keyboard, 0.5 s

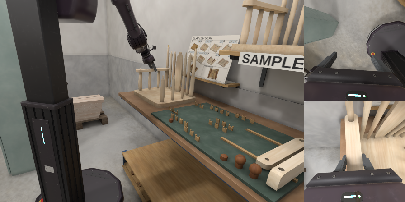R 22 199 1382, 46 84 27, 52 0 -86, 45. L -634 404 1036, -22 97 4, 85 22 -48, 110. Base. Camera 1162, 1 32 95, 100 -3 0

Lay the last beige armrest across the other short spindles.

R> a2 r7 s1 z13
